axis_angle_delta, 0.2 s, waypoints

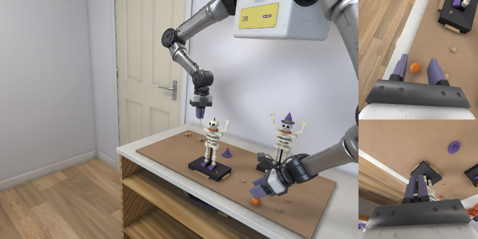R 165 -230 1032, 0 0 -100, -99 13 0, 6. L 98 160 873, 47 -53 -70, -74 -67 0, 47. Base. Camera 623 754 1366, -32 -89 -32, -94 32 5

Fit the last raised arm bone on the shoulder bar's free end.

right position: 0.4 1.7 1.0; rotation: 0.00 0.00 1.00 9.0; gripper: 0.0
left position: 0.0 -0.1 0.0
base: 0.0 0.0 0.0
